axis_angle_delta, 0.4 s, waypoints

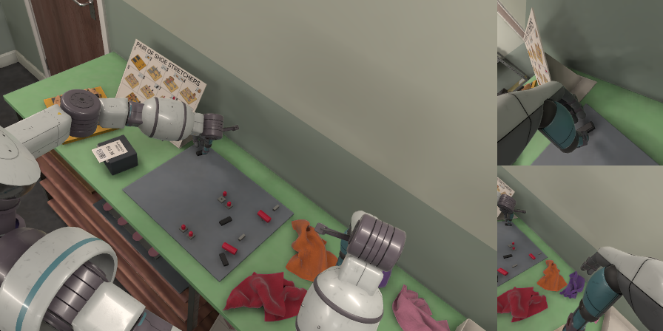R 465 -672 458, 0 0 -100, 100 0 0, 119, tips 21 -14 152, 30 130 154, 6 130 155. L 912 -10 47, 0 0 -100, -57 -82 1, 28, tips 22 -34 153, 33 -82 154, 9 -82 154. Base. Camera -152 -605 1303, 64 23 -74, 46 -88 13

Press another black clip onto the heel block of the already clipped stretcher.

right position: 0.0 0.0 0.0
left position: 0.0 0.1 -2.0; rotation: 0.33 -0.94 -0.09 0.1; gripper: 2.8; thumb: 0.0 0.0 0.0; index: 0.0 0.0 0.0; middle: 0.0 0.0 0.0
base: 0.0 0.0 0.0
